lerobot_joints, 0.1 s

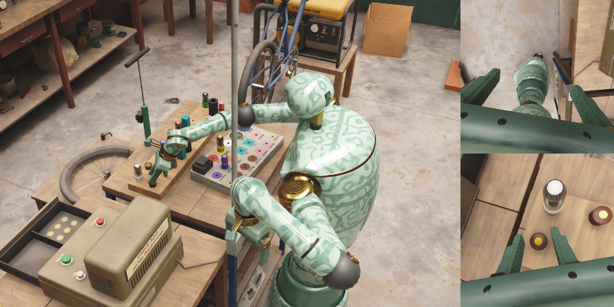R joints 81 4 -79 58 -146 72 14, 665 20 78, 50 21 -84, 39 -92 0, 42. L joints 84 126 -37 131 -118 153 -163, 153 452 334, 0 -1 -100, 90 -43 0, 110. Torso joints 346. Base. Camera -83 1302 1390, 24 -73 -64, -95 -31 0
{"right_j1.pos": 80.8, "right_j2.pos": 4.0, "right_j3.pos": -79.5, "right_j4.pos": 57.6, "right_j5.pos": -145.8, "right_j6.pos": 72.0, "right_j7.pos": 14.4, "right_grip.pos": 38, "left_j1.pos": 83.8, "left_j2.pos": 125.7, "left_j3.pos": -37.1, "left_j4.pos": 131.0, "left_j5.pos": -117.6, "left_j6.pos": 152.8, "left_j7.pos": -162.7, "left_grip.pos": 100, "t1.pos": 346.2, "forward.pos": 0.0, "left.pos": 0.0, "turn_left.pos": 0.0}

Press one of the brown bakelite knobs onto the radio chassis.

{"right_j1.pos": 79.8, "right_j2.pos": 3.7, "right_j3.pos": -79.6, "right_j4.pos": 56.9, "right_j5.pos": -146.1, "right_j6.pos": 70.9, "right_j7.pos": 14.7, "right_grip.pos": 38, "left_j1.pos": 83.8, "left_j2.pos": 125.7, "left_j3.pos": -37.2, "left_j4.pos": 131.0, "left_j5.pos": -117.6, "left_j6.pos": 152.8, "left_j7.pos": -162.7, "left_grip.pos": 100, "t1.pos": 346.2, "forward.pos": 0.0, "left.pos": 0.0, "turn_left.pos": 0.0}
